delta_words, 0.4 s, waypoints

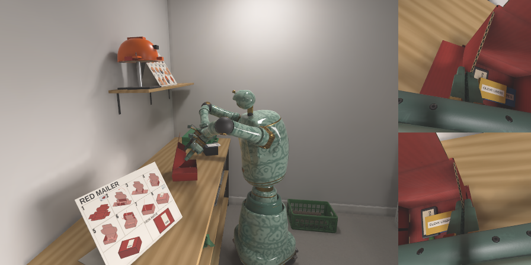R -109 500 1651, -69 72 -7, -2 7 100, 2. L -93 504 1439, -67 73 -10, -16 -1 99, 3. Base. Camera 668, -1 23 97, 100 3 0

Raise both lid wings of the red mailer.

R left 10 near 13 tipaway 6 tipright 4 close 2 L left 8 down 4 near 16 tipaway 4 cw 5 tipright 3 close 2 B500500500
